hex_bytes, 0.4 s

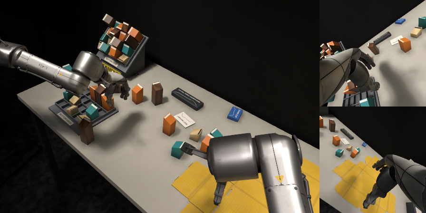R 191 566 390, 0 100 0, 60 0 80, 104, tips 9 -10 133, 25 112 135, 6 113 135, -11 113 131. L -133 688 828, 0 100 0, -60 0 -80, 52, tips 13 -17 134, 25 -85 135, 6 -84 136, -11 -43 71. Base. Camera 830, 3 65 76, 100 -5 0

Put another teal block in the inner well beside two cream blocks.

7FA7FF801800800800000800800800800800800800800800800800800E0076C81A8108077617FD800800800800800800800800800800800800800800800
